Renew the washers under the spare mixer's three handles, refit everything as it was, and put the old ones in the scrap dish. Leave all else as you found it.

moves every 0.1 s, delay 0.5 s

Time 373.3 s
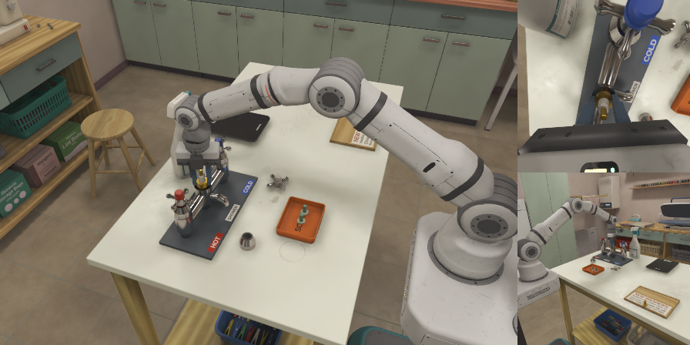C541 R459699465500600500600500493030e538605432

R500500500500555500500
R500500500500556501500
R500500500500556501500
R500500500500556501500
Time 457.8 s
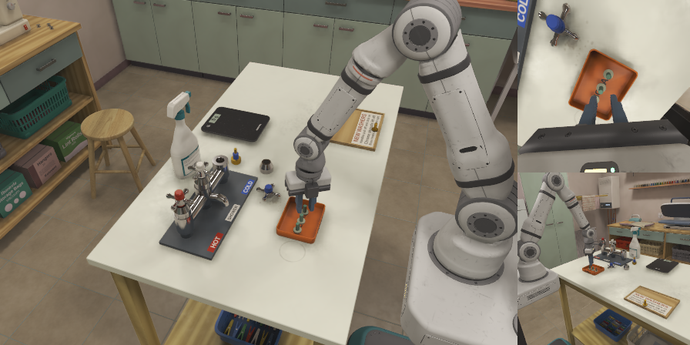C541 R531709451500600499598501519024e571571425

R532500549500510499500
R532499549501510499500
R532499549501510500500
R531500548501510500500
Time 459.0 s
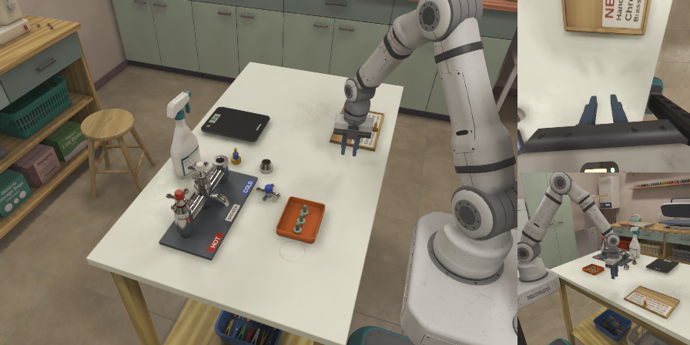C541 R571709510500600499597500476024e593577455

R532499548500510500500
R530499546501509499500
R528500542501509499500
R522500534501507500500
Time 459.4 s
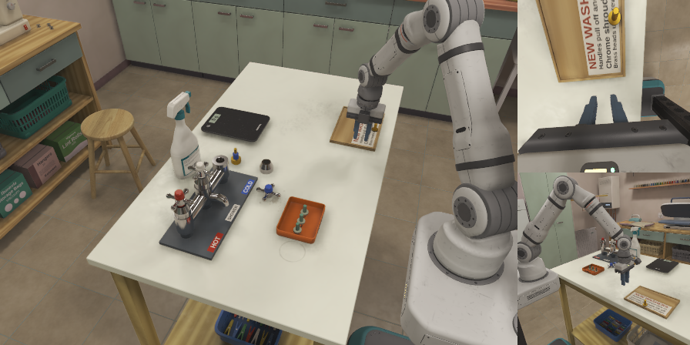C541 R584708530500600500593500462024e600583465

R515500524500505500500
R509499514
hold
R501499501501500500500
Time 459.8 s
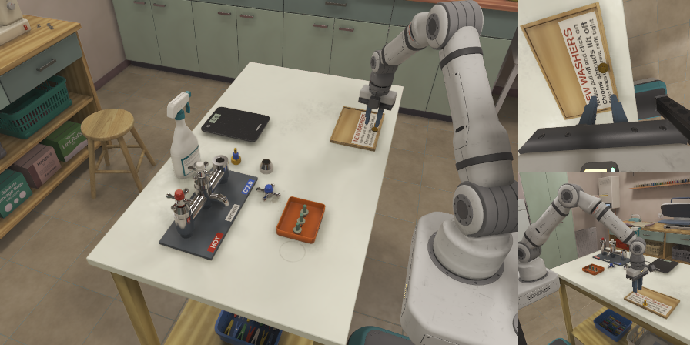C541 R597708549500600500587500450024e606592475

R500500499
hold
hold
hold
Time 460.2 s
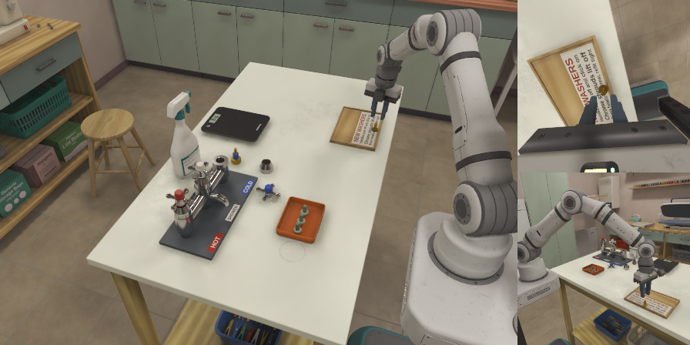C541 R603708558500600499583500445024e610599481

hold
R499506500
R499513501
R499519501
R500519500
R500515500
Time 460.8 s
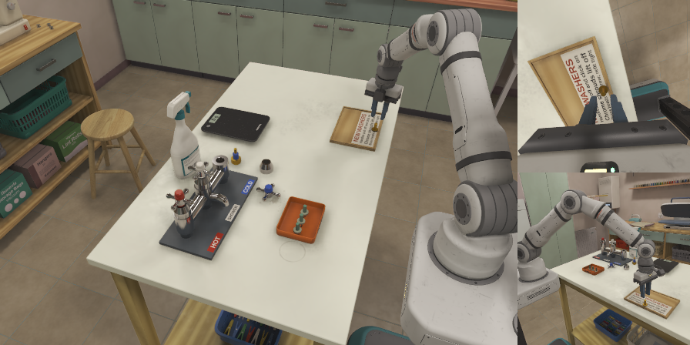C541 R603708558500600500583500445024e610598481

R500511499
hold
R500502500
hold
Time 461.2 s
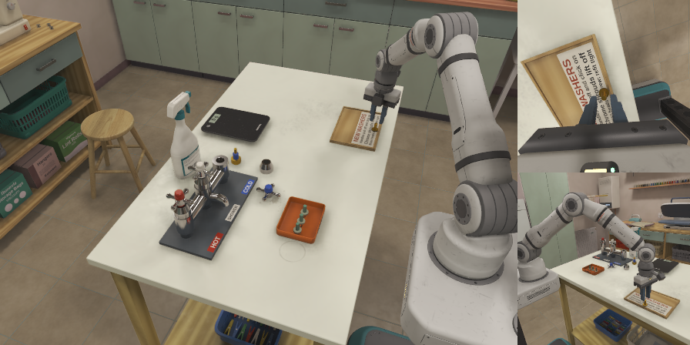C541 R603714558500600500583500445024e610601483

R500500500500501500483
R500499500
R500499500500500500500
hold
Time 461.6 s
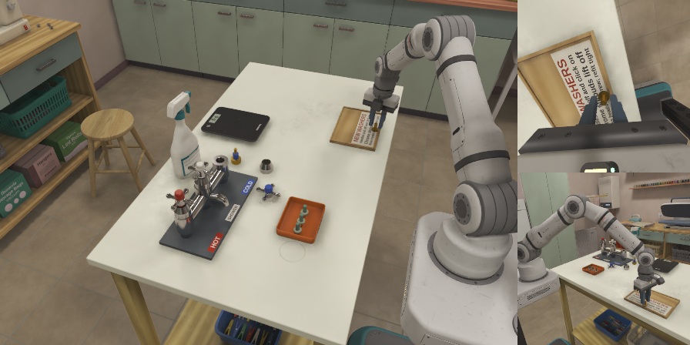C541 R603718558500600500583500445024e610603484

hold
hold
R500500500500500500497
hold
hold
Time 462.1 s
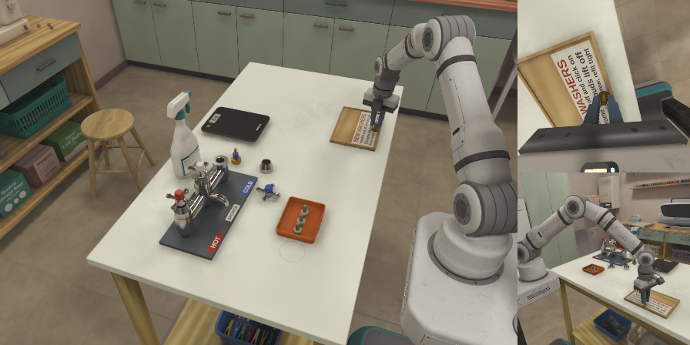C541 R603717558500600500583500444010e610603484

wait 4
R499492500
R495484498500498500500
R482482492500495500500
R468486484500493500500
R456489478500491500500
R451490475500490500500
R450491475500490500500
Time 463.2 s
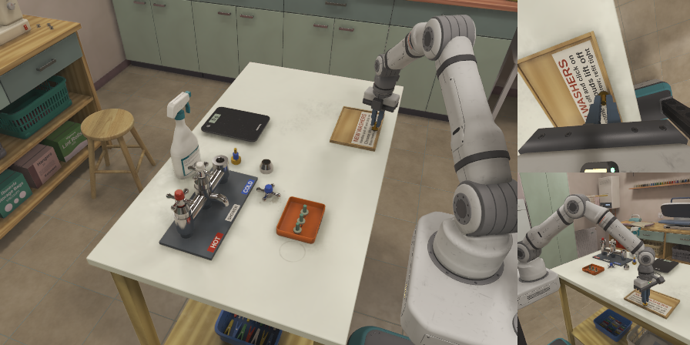C541 R602716558500600500583500444009e610603484

R450492475499491500500
R450492475499491500500
R450492475500491500500
R450492474500490501500
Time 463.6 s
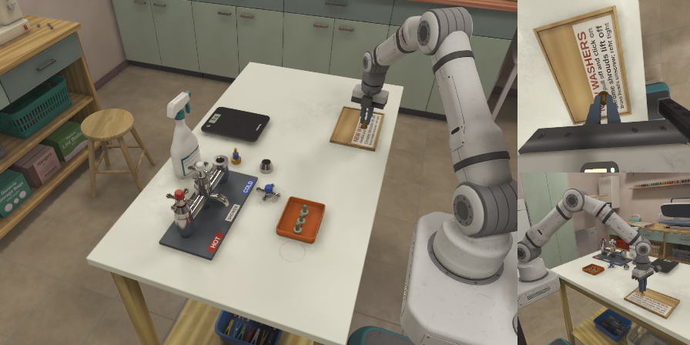C541 R588710551500600500589500454009e604597479

R450492474500490501500
R450491475500490500500
R450491475500491500500
R449492475499491500500
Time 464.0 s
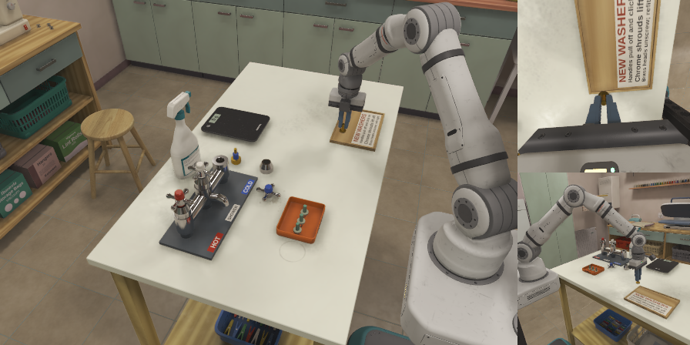C541 R568706541500600500594500466009e593592472

R449492475499490501500
R450492475500490501500
R450492475500491500500
R450492475500491500500
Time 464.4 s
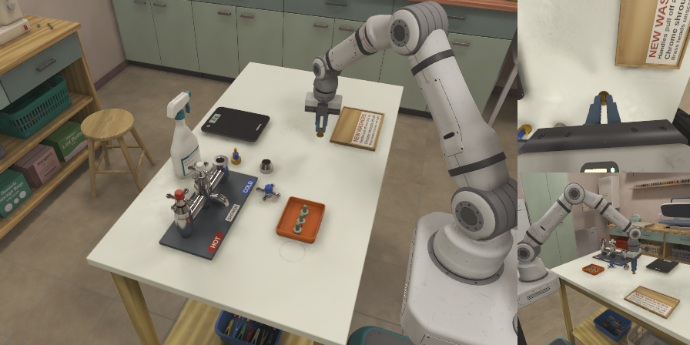C541 R547703531501600500598500480009e583590466

R450492474500490500500
R450491474500490501500
R450491474500491501500
R450492475499491500500
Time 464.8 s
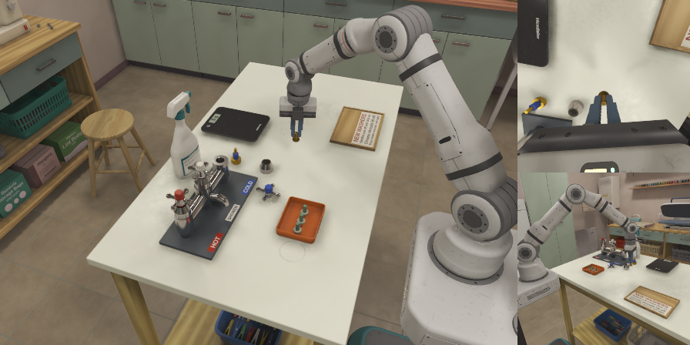C541 R526700521500600500600500494009e574590460

R450492475500490500500
R450492475500490501500
R451492475500491501500
R455494477500491500500
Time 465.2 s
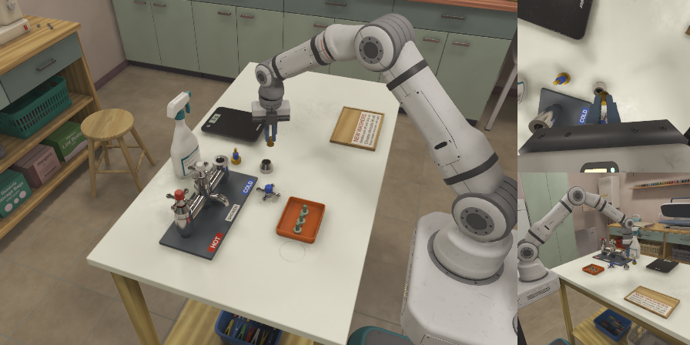C541 R505696510500600500600500507009e564592454

R460496480500492500500
R472501486500494501500
R485506492500496501500
R495506498
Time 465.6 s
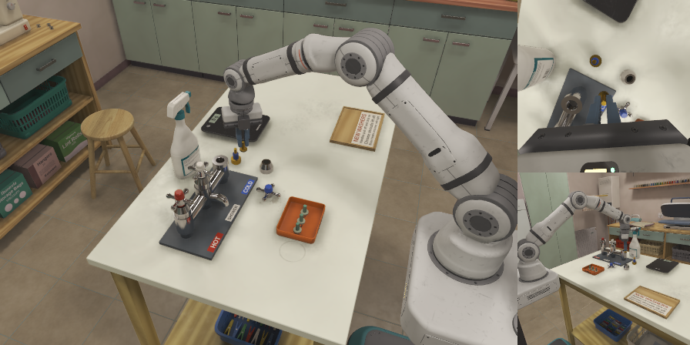C541 R484693500500600500598500521009e553597449

R498502500500499500500
R500500500
hold
hold
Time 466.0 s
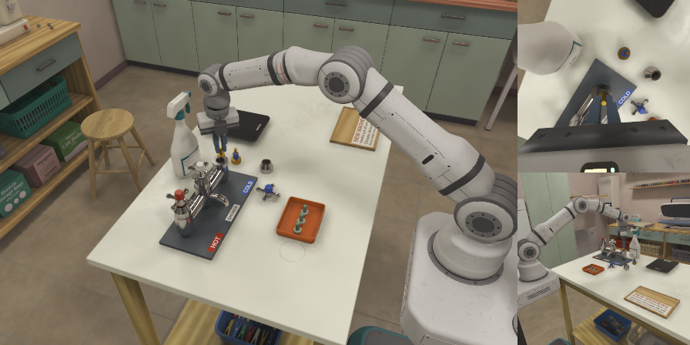C541 R469693493500600500595500531009e545605446

hold
R501500500
R501502499
R501504498
R501505498
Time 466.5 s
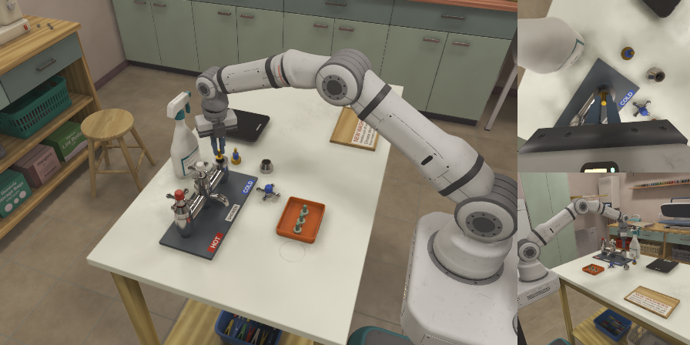C541 R469694493500600500595500532009e544607446

R501505499
R501505500
R500505500
R500505500
R500505500
R500505500
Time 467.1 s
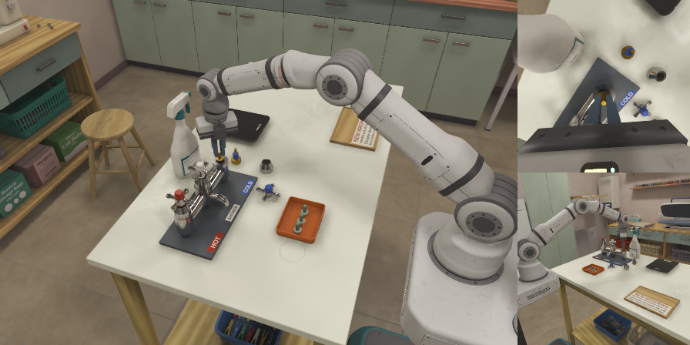C541 R469695492500600500595500532009e544607445

R500503500
R500501500
hold
hold
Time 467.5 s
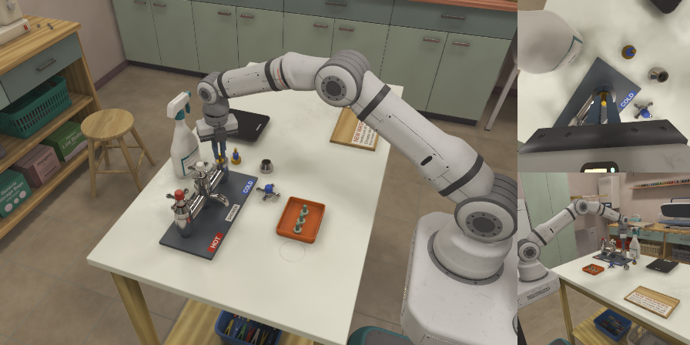C541 R469698492500600500595500532009e543608446

R500500500500500500515
hold
hold
hold
R501494500
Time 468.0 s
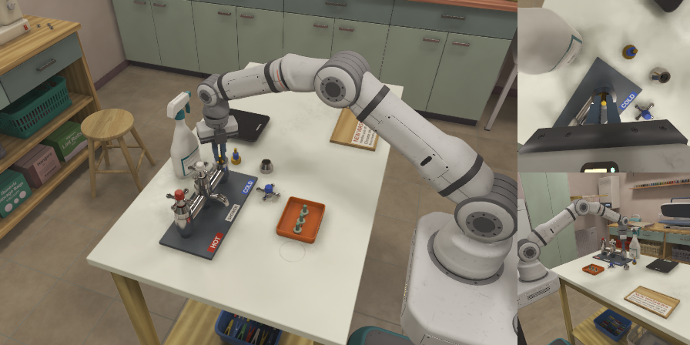C541 R469699492500600500595500532009e543608446

R501485501
R503481508500502500521
R508485520500504500500
R513496533499506500500
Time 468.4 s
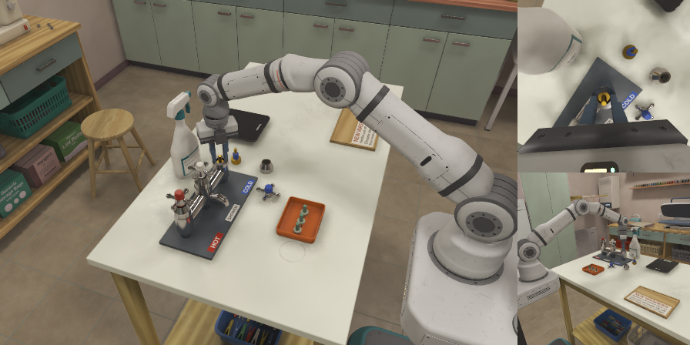C541 R469699492500600500595500532024e543608446

R517508544499506500500
R518518545500506500500
R516523541500506500500
R512523529500505500500
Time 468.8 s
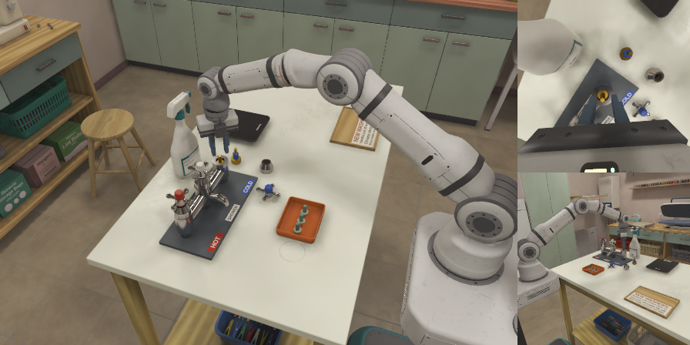C541 R470693494500600500595500531032e544607446

R507521516
R502514505501501500500
R500506501
hold
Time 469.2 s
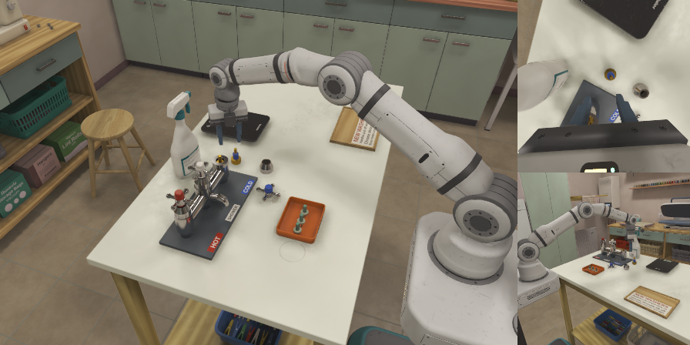C541 R477697511500600499597500522045e546612455

hold
hold
hold
R501507500
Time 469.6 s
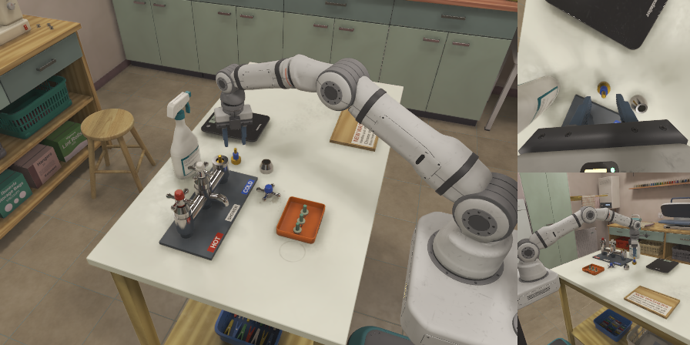C541 R479705517500600500598500519045e547619460

R501515499
R501523499
R500526500
R500526500
R500522500
R500516500
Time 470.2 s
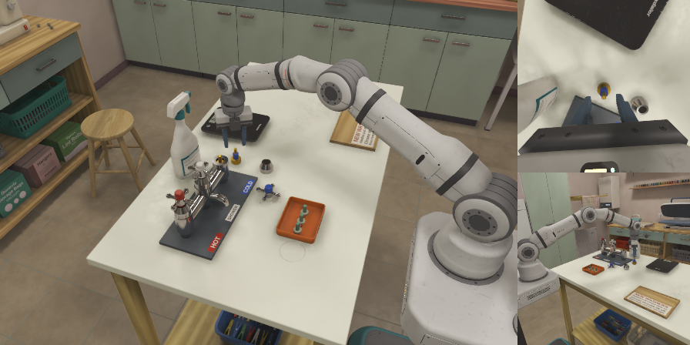C541 R479707517500600500598500519045e546619460

R501511500
R500506500
hold
hold
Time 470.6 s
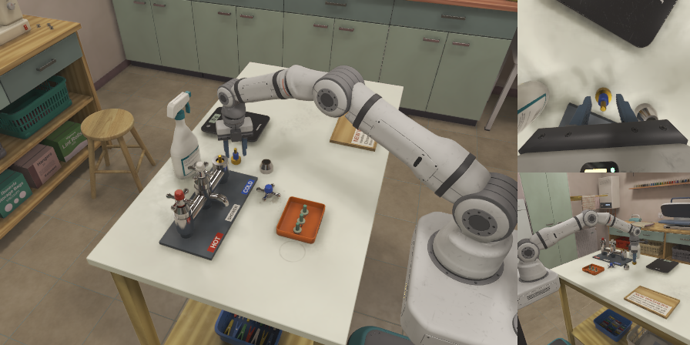C541 R479717517500600500598500519045e545624461

R500499500500501500475
hold
hold
hold
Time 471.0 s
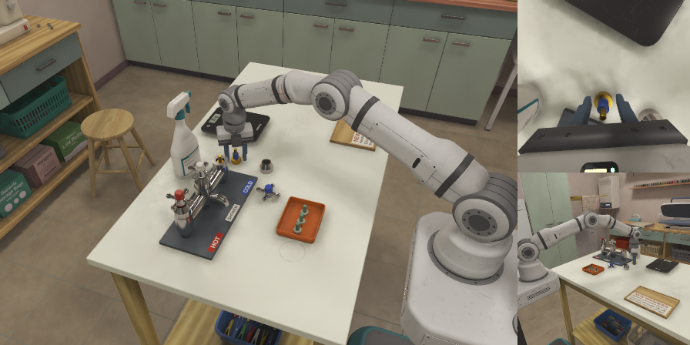C541 R479721517500600500598500519045e544627462

hold
hold
hold
hold
R501491500500499500500
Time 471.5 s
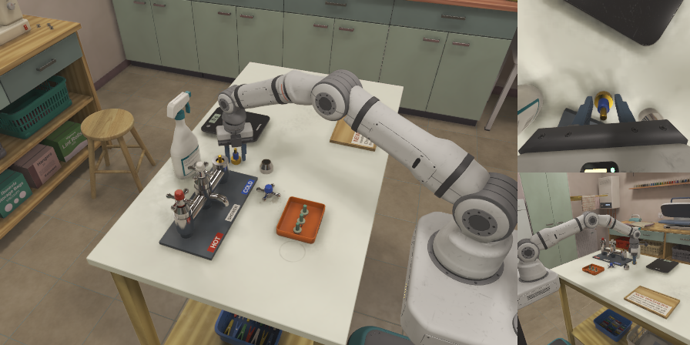C541 R479721517500600500598500518036e544627462

R500482499500498500500
R499468497500497500500
R497459492500495500500
R494454484500493500500
R491454475500492500500
